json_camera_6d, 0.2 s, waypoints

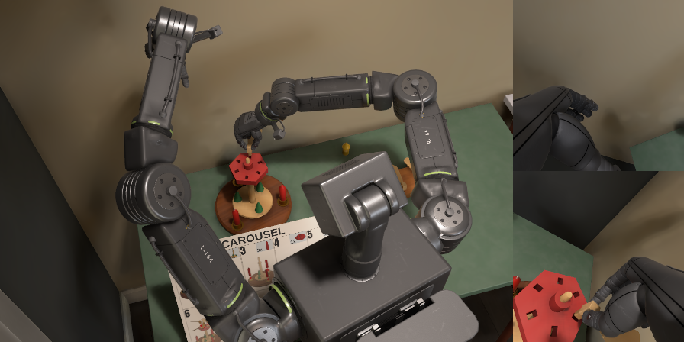R -20 -65 1532, 6 59 81, -99 -6 12, 2, tips 14 28 104, 14 47 106, 5 38 53, -8 36 47, -18 35 43. L -167 -212 1226, 6 59 80, 48 69 -54, 81, tips 13 10 103, 18 -89 104, 3 -90 105, -11 -90 102, -24 -88 86. Base. Camera 1439, -6 -59 -80
{"right": {"position": [-0.020, -0.065, 1.532], "rotation": [-0.119, 0.806, -0.580, -0.991, -0.059, 0.120], "gripper": 0.002, "thumb": [0.014, 0.028, 0.104], "index": [0.014, 0.047, 0.106], "middle": [0.005, 0.038, 0.053], "ring": [-0.008, 0.036, 0.047], "little": [-0.018, 0.035, 0.043]}, "left": {"position": [-0.167, -0.212, 1.226], "rotation": [0.875, -0.419, 0.242, 0.480, 0.689, -0.543], "gripper": 0.081, "thumb": [0.013, 0.010, 0.103], "index": [0.018, -0.089, 0.104], "middle": [0.003, -0.090, 0.105], "ring": [-0.011, -0.090, 0.102], "little": [-0.024, -0.088, 0.086]}, "base": [0.000, 0.000, 0.000]}

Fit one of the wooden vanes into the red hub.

{"right": {"position": [-0.021, -0.064, 1.533], "rotation": [-0.110, 0.811, -0.575, -0.992, -0.056, 0.112], "gripper": 0.000, "thumb": [0.016, 0.047, 0.098], "index": [0.017, 0.029, 0.097], "middle": [0.005, 0.038, 0.053], "ring": [-0.008, 0.036, 0.048], "little": [-0.018, 0.034, 0.044]}, "left": {"position": [-0.167, -0.212, 1.226], "rotation": [0.875, -0.420, 0.241, 0.480, 0.688, -0.544], "gripper": 0.081, "thumb": [0.013, 0.010, 0.103], "index": [0.018, -0.089, 0.104], "middle": [0.003, -0.090, 0.105], "ring": [-0.011, -0.090, 0.102], "little": [-0.024, -0.088, 0.086]}, "base": [0.000, 0.000, 0.000]}
